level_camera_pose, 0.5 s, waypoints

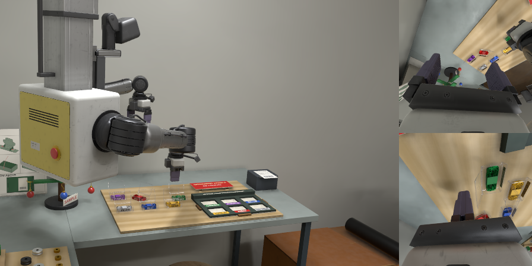R -71 647 1922, 0 100 0, 36 0 -93, 0. L -256 408 2017, 0 100 0, 79 0 -62, 94. Base. Camera 1493, 1 22 98, 100 -7 0
R482662731500600500536500407000 L436602754500600500579500438094 B500500500

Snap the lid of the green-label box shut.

R487663720500600500536499407000
